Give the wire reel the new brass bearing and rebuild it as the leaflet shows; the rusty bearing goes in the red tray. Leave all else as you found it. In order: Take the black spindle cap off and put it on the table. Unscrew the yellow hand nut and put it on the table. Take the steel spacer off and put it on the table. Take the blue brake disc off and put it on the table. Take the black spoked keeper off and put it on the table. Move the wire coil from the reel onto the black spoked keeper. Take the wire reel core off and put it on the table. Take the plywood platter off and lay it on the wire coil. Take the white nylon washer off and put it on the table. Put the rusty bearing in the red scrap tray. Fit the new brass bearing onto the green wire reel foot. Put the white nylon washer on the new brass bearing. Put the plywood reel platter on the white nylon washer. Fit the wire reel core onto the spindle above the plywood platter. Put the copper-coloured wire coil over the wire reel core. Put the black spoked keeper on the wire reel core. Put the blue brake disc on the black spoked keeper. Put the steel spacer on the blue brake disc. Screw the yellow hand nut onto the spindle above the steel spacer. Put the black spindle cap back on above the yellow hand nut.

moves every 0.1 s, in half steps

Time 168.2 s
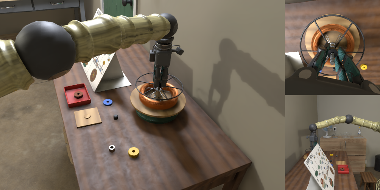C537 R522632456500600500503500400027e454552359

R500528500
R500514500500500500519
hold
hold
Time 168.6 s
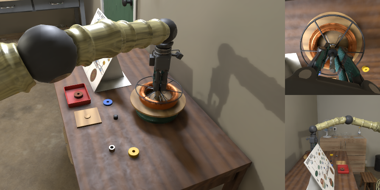C537 R522635456499600500503500400027e454554360

hold
hold
hold
R498500500
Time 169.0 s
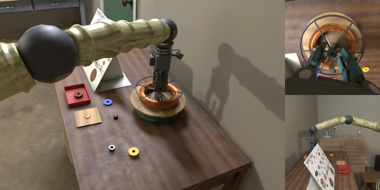C537 R523635455500600500503500400046e454554360

R498500500
hold
hold
R498478500
R498454500
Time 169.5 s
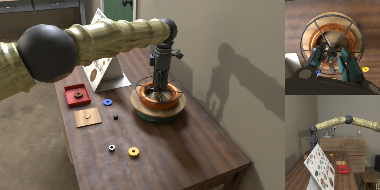C537 R523634455499600500503500400046e454553359

R498430500
R494418501500498500512e493470493
R477422505500496500500
R457438506500494500500
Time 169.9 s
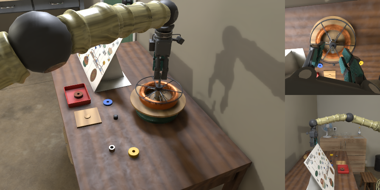C537 R520618456500600500504500400058e453545357

R428474510500490500500
R405506514500488500500
R399528515500488500500
R401536514500488502500e496476483
